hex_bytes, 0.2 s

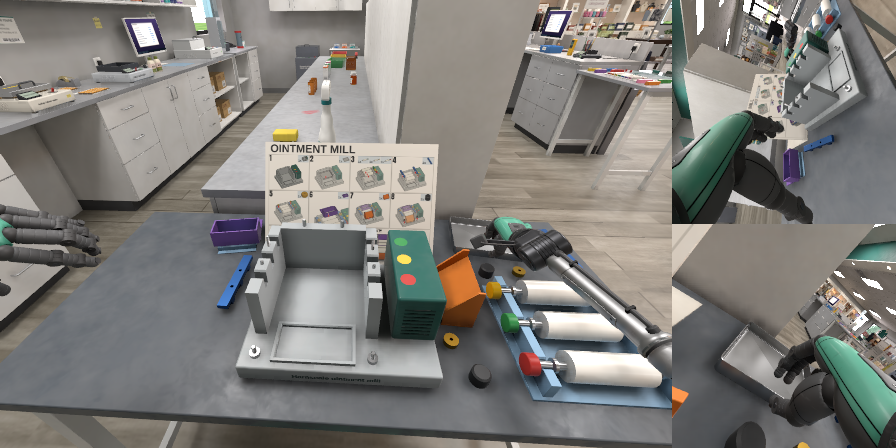R 391 479 576, 9 91 40, 19 -41 89, 21, tips 15 29 124, 24 65 125, 6 65 125, -10 40 66, -22 39 59. L -385 276 281, 6 86 50, -93 23 -28, 96, tips 15 12 123, 21 -106 124, 4 -106 125, -13 -107 122, -28 -104 102. Base. Head 3 30. Camera 1339, 0 58 82, 100 0 0

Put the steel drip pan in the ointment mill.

7FA7CE895800800800C70800800800800800800800800800800800800800800800800800800800800800000800800800800800800800800800800800800800800800800800800800800
